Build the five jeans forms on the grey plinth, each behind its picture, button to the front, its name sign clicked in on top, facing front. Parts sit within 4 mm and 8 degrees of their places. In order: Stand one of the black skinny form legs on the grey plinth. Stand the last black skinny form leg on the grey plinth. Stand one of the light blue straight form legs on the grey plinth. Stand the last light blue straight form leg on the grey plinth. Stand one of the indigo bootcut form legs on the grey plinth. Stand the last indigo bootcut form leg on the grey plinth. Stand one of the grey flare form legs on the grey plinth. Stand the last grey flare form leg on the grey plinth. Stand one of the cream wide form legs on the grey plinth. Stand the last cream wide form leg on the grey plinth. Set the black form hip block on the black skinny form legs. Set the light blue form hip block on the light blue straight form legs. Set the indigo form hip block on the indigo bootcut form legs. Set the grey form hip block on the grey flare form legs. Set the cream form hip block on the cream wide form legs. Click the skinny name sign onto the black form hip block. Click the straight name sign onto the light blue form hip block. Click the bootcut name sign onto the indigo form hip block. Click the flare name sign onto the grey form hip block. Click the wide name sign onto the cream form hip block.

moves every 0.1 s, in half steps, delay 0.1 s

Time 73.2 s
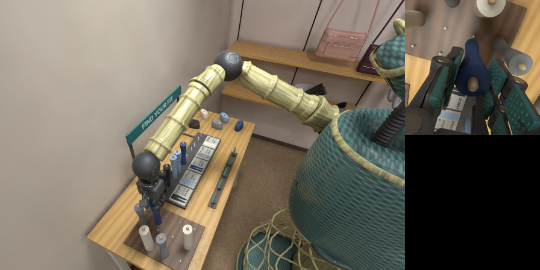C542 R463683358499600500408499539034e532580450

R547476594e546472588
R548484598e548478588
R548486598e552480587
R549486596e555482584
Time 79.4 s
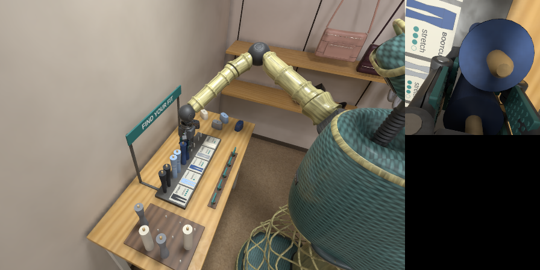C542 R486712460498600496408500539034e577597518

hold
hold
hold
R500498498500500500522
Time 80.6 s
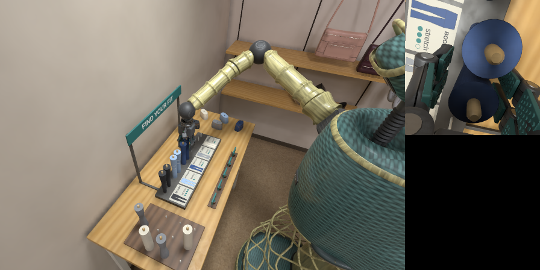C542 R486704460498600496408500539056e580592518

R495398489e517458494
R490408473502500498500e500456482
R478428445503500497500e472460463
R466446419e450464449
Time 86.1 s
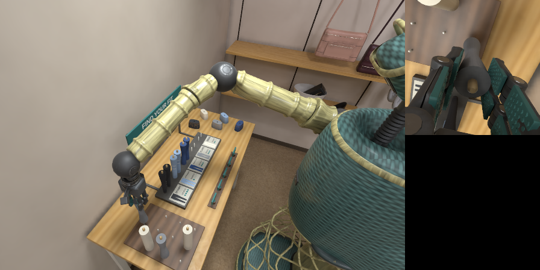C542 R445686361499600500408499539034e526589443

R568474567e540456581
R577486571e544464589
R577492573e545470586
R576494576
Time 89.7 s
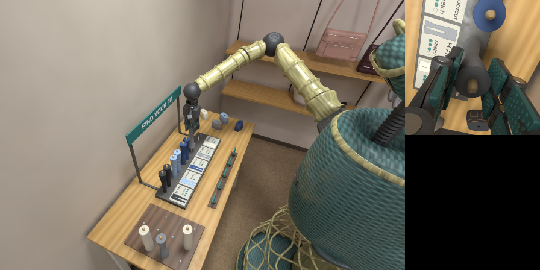C542 R493688475500600500408500539034e594587523

R500502500
R498508500
R498516500
R500522498
R502528498
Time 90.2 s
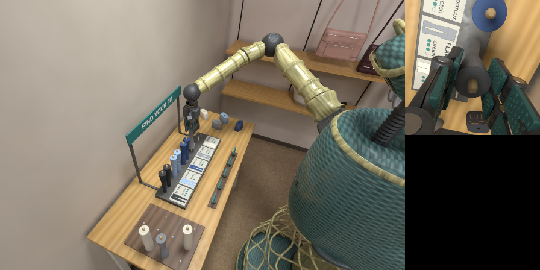C542 R492691475500600500408500539034e593587523

R502530498e490518502
R500528498
R500524498
R502518498
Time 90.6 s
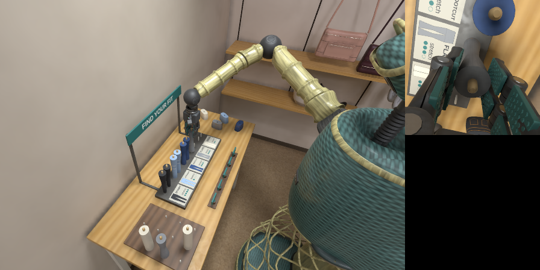C542 R492698475500600500408500539034e591591523

R502510498
R502504498
hold
hold
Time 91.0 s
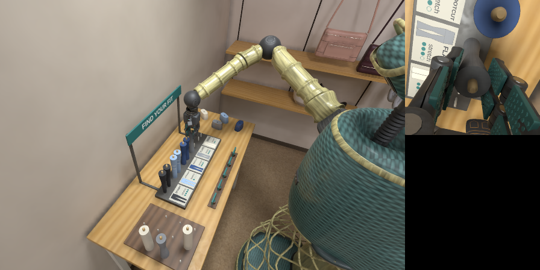C542 R493699475499600500408500539034e590591523

R500500500500500500500
hold
hold
R500500498
R500500498500500500522
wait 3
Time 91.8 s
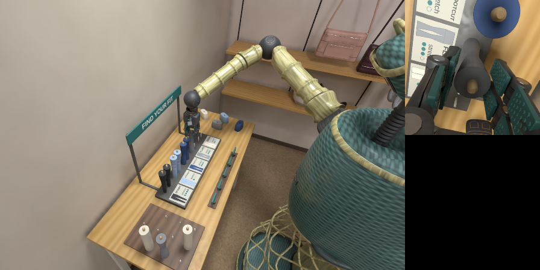C542 R492699475500600500408500539050e590591523

R500490500
R500466498
R501438494
R499414484e515466495
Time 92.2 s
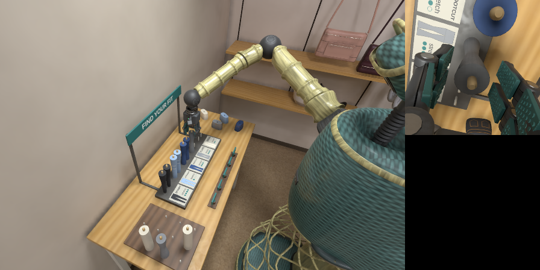C542 R492695475499600500408500539056e592587523

R496408464e503464487
R492424434500500498500e482462473
R486446409e461464461
R483470395e447470456
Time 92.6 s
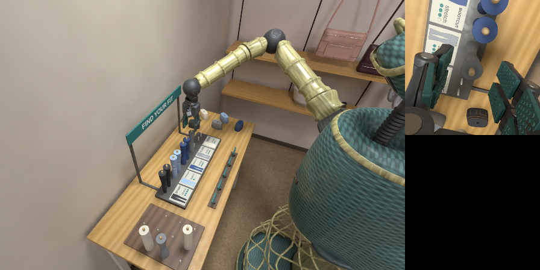C542 R492679467500600500408500539056e592581520

R484486389e440474452
R486496388e438480448
R486500388e437484444
R486500388e438484442
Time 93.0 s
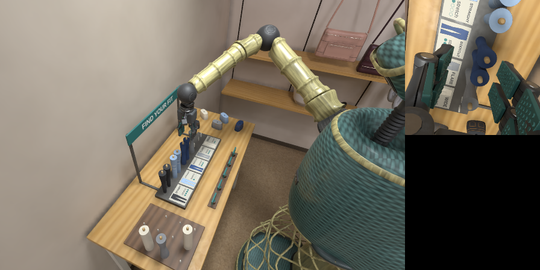C542 R487675441500600500408500539056e576574507

R486502388e437486438
R484502389e437490436
R484502389e438492434
R484502391e442492429
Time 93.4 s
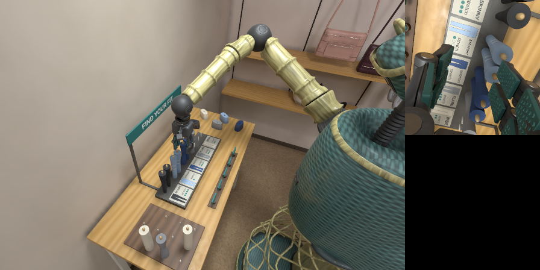C542 R484675417500600500408500539056e562572493

R486500388e443494426
R486500388e445496424
R486500388e446498422
R486502388e450500419
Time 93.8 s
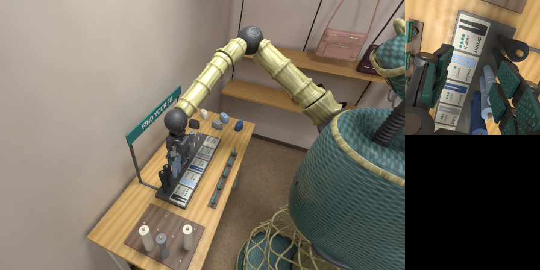C542 R480675393500600500408500539056e549570476

R484502391e451502416
R484502391e455504416
R486502390e459506415
R486506388e461510412
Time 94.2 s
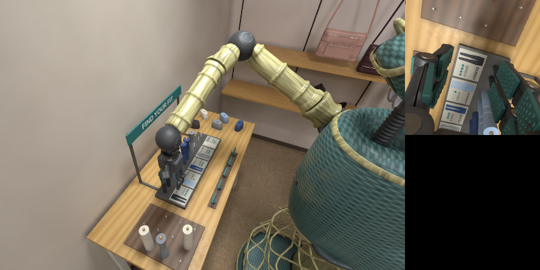C542 R476676370500600500408500539056e539571457

R486510390e460516410
R485520393e462522410
R485530395e464528410
R487540401e466534411
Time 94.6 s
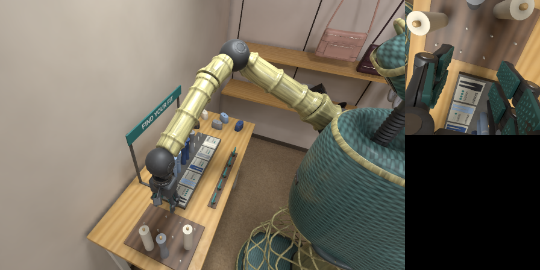C542 R473679346500600500408500539056e530576437

R489546412e473536422
R492542434e479532439
R495530460e486524462
R499514484
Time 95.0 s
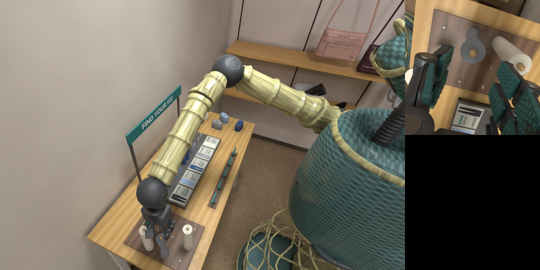C542 R470688329501600500408500539056e525582424

hold
hold
R500498500
hold
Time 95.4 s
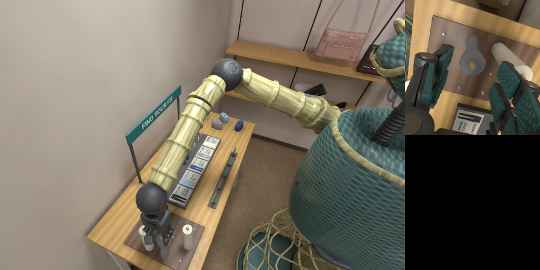C542 R470689328500600500408500539056e525583423

hold
R500500502
hold
hold
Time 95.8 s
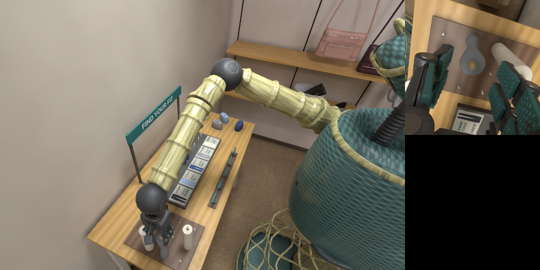C542 R470689328500600500408500539056e525583424

hold
R500516500
R500534500
R500546500
R500548500e490526494
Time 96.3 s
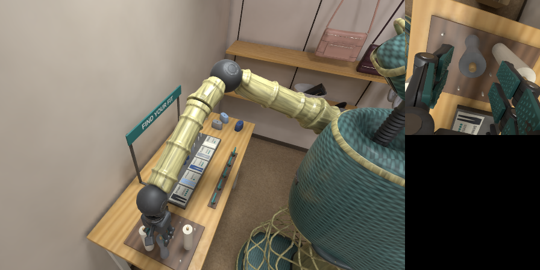C542 R470694328500600500408500539056e524585422

R500542500e491526496
R500530500e493520497
R500516502
hold
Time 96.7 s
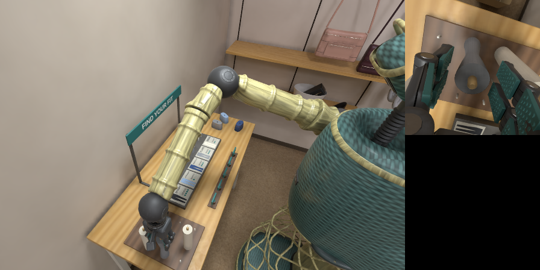C542 R470702328500600500408500539056e522590422

hold
R500498500500500500460
R500500500500500500460
R500500500500500500462
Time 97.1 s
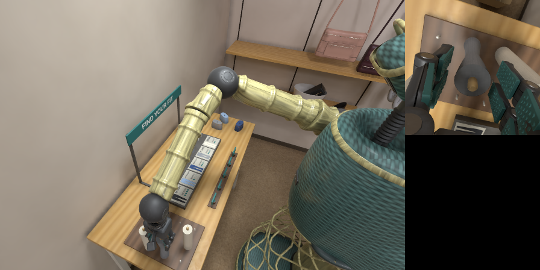C542 R470702328500600500408500539044e522590422

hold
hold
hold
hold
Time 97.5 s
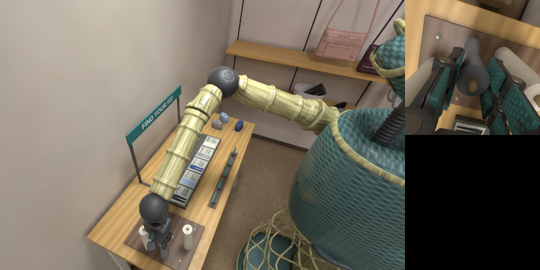C542 R470702328500600500408500539032e523590422

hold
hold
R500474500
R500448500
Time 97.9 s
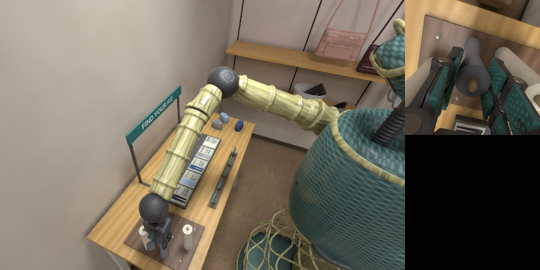C542 R470702328500600500408500539034e522590422

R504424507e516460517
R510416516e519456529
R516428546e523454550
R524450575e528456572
